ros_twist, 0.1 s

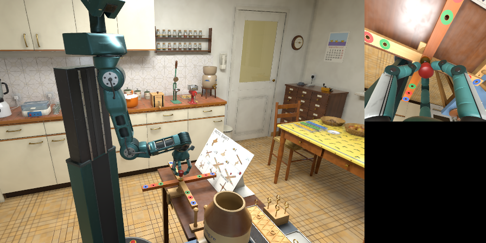R 280 247 920, 0 1 -100, 66 -75 -1, 27, tips 0 -20 152, 20 12 152, -20 11 152. Base. Camera 785 -685 1599, -44 83 -34, 88 47 0

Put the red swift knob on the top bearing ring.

twist: {linear: {x: -0.006, y: 0.004, z: -0.017}, angular: {x: 0.00, y: 0.00, z: 0.00}}
gripper: {position: 0.012}
thumb: {thumb_x: 0.000, thumb_y: 0.000, thumb_z: 0.000}
index: {index_x: 0.000, index_y: 0.000, index_z: 0.000}
middle: {middle_x: 0.000, middle_y: 0.000, middle_z: 0.000}
cmd_vel: {linear: {x: 0.000, y: 0.000}, angular: {z: 0.00}}
